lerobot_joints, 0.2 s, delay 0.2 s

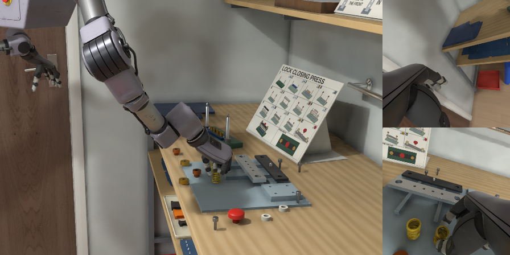R joints -48 46 96 -21 -24 119, 252 -524 41, 25 22 -94, 61 -80 -3, 8, tips 14 30 124, 22 63 126, 5 44 70, -11 40 62, -27 38 57. L joints -34 33 137 11 -63 26, 320 340 175, 0 0 -100, -100 0 0, 96, tips 15 12 123, 26 -105 124, 5 -106 125, -16 -106 122, -40 -102 103. Torso joints 605. Base. Camera -966 -1361 589, 76 59 -27, 61 -79 1
{"right_j1.pos": -48.2, "right_j2.pos": 45.5, "right_j3.pos": 95.7, "right_j4.pos": -21.4, "right_j5.pos": -23.7, "right_j6.pos": 119.3, "right_grip.pos": 9, "right_thumb_x.pos": 13.9, "right_thumb_y.pos": 29.7, "right_thumb_z.pos": 124.4, "right_index_x.pos": 21.8, "right_index_y.pos": 62.6, "right_index_z.pos": 125.8, "right_middle_x.pos": 5.0, "right_middle_y.pos": 43.6, "right_middle_z.pos": 70.5, "right_ring_x.pos": -11.4, "right_ring_y.pos": 40.2, "right_ring_z.pos": 62.3, "right_little_x.pos": -27.1, "right_little_y.pos": 37.7, "right_little_z.pos": 56.5, "left_j1.pos": -33.9, "left_j2.pos": 32.8, "left_j3.pos": 136.8, "left_j4.pos": 11.4, "left_j5.pos": -63.5, "left_j6.pos": 26.2, "left_grip.pos": 100, "left_thumb_x.pos": 15.0, "left_thumb_y.pos": 12.0, "left_thumb_z.pos": 123.1, "left_index_x.pos": 25.9, "left_index_y.pos": -105.4, "left_index_z.pos": 124.4, "left_middle_x.pos": 5.0, "left_middle_y.pos": -106.2, "left_middle_z.pos": 125.3, "left_ring_x.pos": -16.1, "left_ring_y.pos": -106.4, "left_ring_z.pos": 121.7, "left_little_x.pos": -39.7, "left_little_y.pos": -102.0, "left_little_z.pos": 103.2, "t1.pos": 604.9, "forward.pos": 0.0, "left.pos": 0.0, "turn_left.pos": 0.0}

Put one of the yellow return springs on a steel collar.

{"right_j1.pos": -53.5, "right_j2.pos": 53.6, "right_j3.pos": 102.4, "right_j4.pos": -21.6, "right_j5.pos": -28.5, "right_j6.pos": 127.7, "right_grip.pos": 0, "right_thumb_x.pos": 16.0, "right_thumb_y.pos": 41.4, "right_thumb_z.pos": 121.4, "right_index_x.pos": 20.8, "right_index_y.pos": 51.1, "right_index_z.pos": 121.8, "right_middle_x.pos": 5.0, "right_middle_y.pos": 43.7, "right_middle_z.pos": 66.0, "right_ring_x.pos": -11.4, "right_ring_y.pos": 40.7, "right_ring_z.pos": 57.9, "right_little_x.pos": -27.1, "right_little_y.pos": 38.2, "right_little_z.pos": 53.6, "left_j1.pos": -33.9, "left_j2.pos": 33.1, "left_j3.pos": 136.8, "left_j4.pos": 11.4, "left_j5.pos": -63.4, "left_j6.pos": 26.4, "left_grip.pos": 100, "left_thumb_x.pos": 15.0, "left_thumb_y.pos": 12.0, "left_thumb_z.pos": 123.1, "left_index_x.pos": 25.9, "left_index_y.pos": -105.4, "left_index_z.pos": 124.4, "left_middle_x.pos": 5.0, "left_middle_y.pos": -106.2, "left_middle_z.pos": 125.3, "left_ring_x.pos": -16.1, "left_ring_y.pos": -106.4, "left_ring_z.pos": 121.7, "left_little_x.pos": -39.7, "left_little_y.pos": -102.0, "left_little_z.pos": 103.2, "t1.pos": 604.9, "forward.pos": 0.0, "left.pos": 0.0, "turn_left.pos": 0.0}
